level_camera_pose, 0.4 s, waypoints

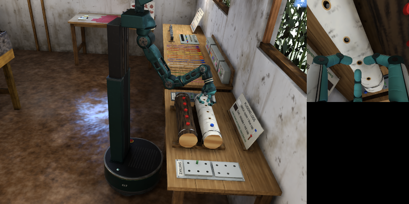R 409 906 1513, 0 100 0, -54 0 84, 32, tips 0 -24 136, 21 12 136, -21 12 136. Base. Camera 1063, 2 51 86, 100 -5 0
R602727628500600500446500584032t500500500i500500500m500500500 B500500500

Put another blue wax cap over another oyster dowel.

R605727664500600500429500570032m501500500
